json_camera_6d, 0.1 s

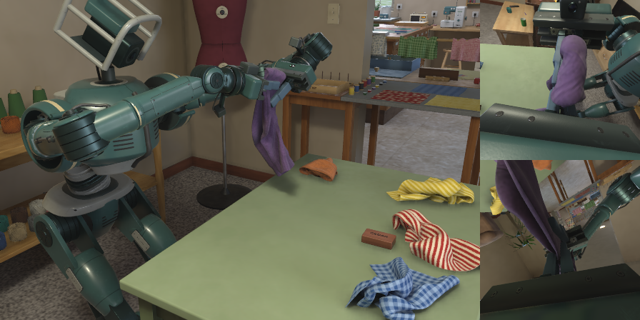R 83 -190 1156, 74 -6 67, -61 -46 64, 4. L 80 -150 1173, -62 73 -29, -65 -27 71, 4. Base. Camera 1362, -2 -94 -35
{"right": {"position": [0.083, -0.190, 1.156], "rotation": [-0.270, 0.885, 0.379, -0.611, -0.462, 0.643], "gripper": 0.004}, "left": {"position": [0.080, -0.150, 1.173], "rotation": [-0.444, -0.628, -0.639, -0.648, -0.267, 0.713], "gripper": 0.004}, "base": [0.000, 0.000, 0.000]}

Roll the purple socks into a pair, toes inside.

{"right": {"position": [0.083, -0.190, 1.156], "rotation": [-0.270, 0.885, 0.379, -0.610, -0.462, 0.643], "gripper": 0.000}, "left": {"position": [0.080, -0.150, 1.173], "rotation": [-0.444, -0.628, -0.639, -0.648, -0.267, 0.713], "gripper": 0.000}, "base": [0.000, 0.000, 0.000]}
